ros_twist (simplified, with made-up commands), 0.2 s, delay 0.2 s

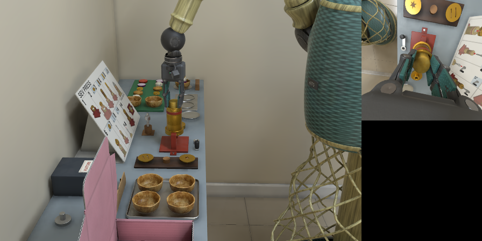R 613 -254 184, 0 0 -100, 91 -41 0, 36. Base. Camera 938 1152 735, -22 -89 -40, -97 24 -1

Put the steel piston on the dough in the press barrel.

twist: {linear: {x: 0.000, y: 0.002, z: 0.004}, angular: {x: 0.00, y: 0.00, z: 0.00}}
gripper: {position: 0.053}
cmd_vel: {linear: {x: 0.000, y: 0.000}, angular: {z: 0.00}}
